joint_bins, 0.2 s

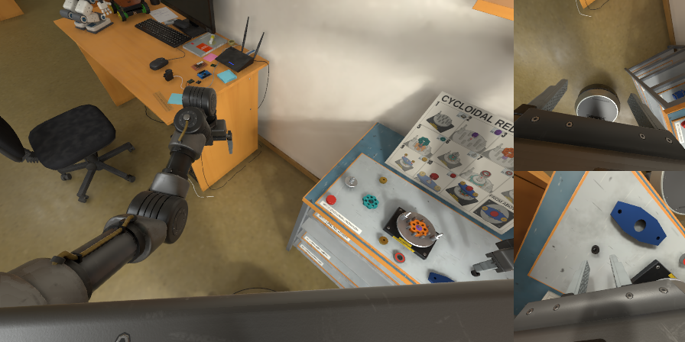R joints 67 90 -121 92 -36 -2 -94, 227 -658 70, 0 0 -100, -8 100 0, 38. L joints 38 -9 -12 68 3 -107 12, 621 121 149, 0 0 -100, 0 -100 0, 110. Torso joints 825. Base. Camera 120 -4 768, 55 -3 -83, -5 -100 0

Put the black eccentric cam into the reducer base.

121 123 123 120 140 133 128 88 128 128 128 128 128 128 128 255 128 128 128 128
